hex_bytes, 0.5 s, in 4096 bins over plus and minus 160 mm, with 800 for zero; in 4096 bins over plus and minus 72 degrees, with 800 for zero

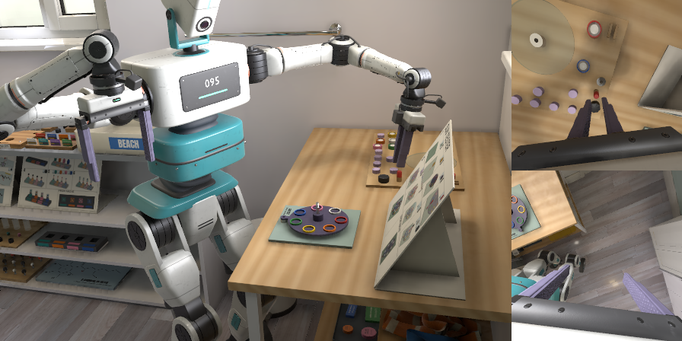R -324 443 1108, 0 100 0, -72 0 -69, 128. L 394 670 1557, -18 98 -2, 12 0 -99, 25. Base. Camera 748, -3 40 92, 100 7 0

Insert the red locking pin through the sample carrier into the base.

8008008008008008000008147FA8797FA7FE801CD8800800800
